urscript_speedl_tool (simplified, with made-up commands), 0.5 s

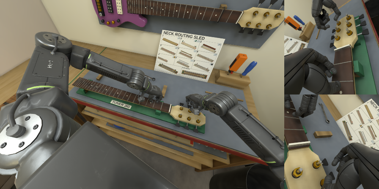R 247 509 310, 0 100 0, -20 0 98, 13, tips 14 22 90, 14 57 91, 5 36 63, -8 34 55, -18 33 50. L 70 517 355, 0 100 0, -98 0 -21, 16, tips 13 -25 103, 18 -53 104, 3 -55 105, -10 -56 102, -23 -58 92. Base. Head 33 52. Camera 617, 0 79 61, 100 0 0

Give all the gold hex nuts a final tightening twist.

right: speedl(in_tool([0.018, 0.022, 0.009, 0.00, 0.00, -0.02]), a=5)
right: rq_move(216)
right: set_thumb([0.000, 0.000, 0.000])
right: set_index([0.000, 0.000, 0.000])
right: set_middle([0.000, 0.000, 0.000])
right: set_ring([0.000, 0.000, 0.000])
right: set_little([0.000, 0.000, 0.000])
left: speedl(in_tool([0.000, 0.001, 0.001, 0.00, 0.01, -0.02]), a=5)
left: rq_move(192)
left: set_thumb([-0.001, 0.023, 0.008])
left: set_index([0.000, -0.014, 0.006])
left: set_middle([0.000, -0.006, 0.003])
left: set_ring([0.000, 0.000, 0.000])
left: set_little([0.000, 0.000, 0.000])
set_base([0.000, 0.000, 0.000])
set_head([0.00, 0.00])
